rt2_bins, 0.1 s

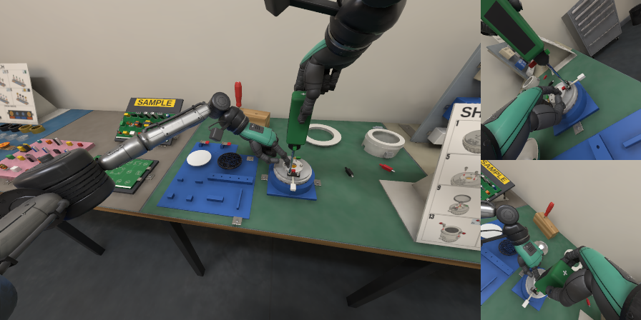R 550 -46 1037, 0 4 -100, 99 13 0, 35, tips 25 19 125, 22 70 126, 5 67 125, -10 43 56, -22 42 51. L 593 19 840, -1 -20 -98, 1 98 -20, 0, tips 33 -78 95, 29 -110 121, 5 -40 64, -10 -38 59, -22 -37 55. Base. Head 11 27. Camera 199 17 1198, 74 16 -66, 18 -98 -5

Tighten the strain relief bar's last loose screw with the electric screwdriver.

0 128 128 128 128 128 128 201 128 128 128 128 128 128 128 128 128 128 128 128 128 128 128 128 128 128 128 128 128 255 128 128 128 128 128 128 128 128 128 128 128 128 128 128 128 128 128 128 128 128
